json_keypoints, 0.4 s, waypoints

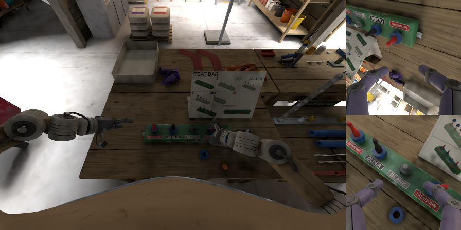R 355 -149 158, 53 37 -77, 57 -82 -1, 73, tips 0 -45 146, 0 45 147. L 372 223 216, 47 -44 -77, -5 85 -52, 54, tips 0 36 145, 0 -34 146. Base. Head 0 57. Camera 83 1 738, 54 0 -84, 0 -100 0
{"right": {"points": [292.0, -193.3, 250.5, 328.6, -110.8, 158.6, 381.5, -187.7, 158.1], "thumb": [0.0, -45.4, 146.1], "index": [0.0, 44.5, 146.7]}, "left": {"points": [315.1, 275.7, 308.0, 369.7, 254.8, 197.0, 373.5, 192.0, 235.0], "thumb": [0.0, 35.7, 145.5], "index": [0.0, -34.5, 146.0]}, "base": [0.0, 0.0, 0.000], "head": [0.001, 0.995]}

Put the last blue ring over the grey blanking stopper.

{"right": {"points": [249.6, -213.1, 221.9, 287.8, -131.6, 129.7, 339.0, -210.0, 129.1], "index": [0.0, 45.6, 146.5]}, "left": {"points": [315.0, 275.3, 319.7, 353.1, 232.2, 211.2, 389.2, 213.7, 243.7], "thumb": [0.0, 27.7, 144.9], "index": [0.0, -24.5, 144.9]}, "base": [0.1, 0.7, 0.000], "head": [0.000, 0.994]}
